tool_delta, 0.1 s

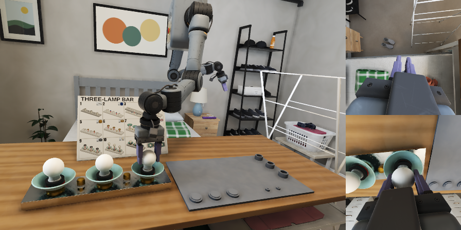R -63 341 645, 1 100 0, 91 -1 41, 55. L 456 175 1643, 46 87 17, 6 17 -98, 14. Base. Camera 446, 2 26 97, 100 -8 0

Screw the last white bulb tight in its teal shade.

R502498500501501552497 L499500500 B500500500
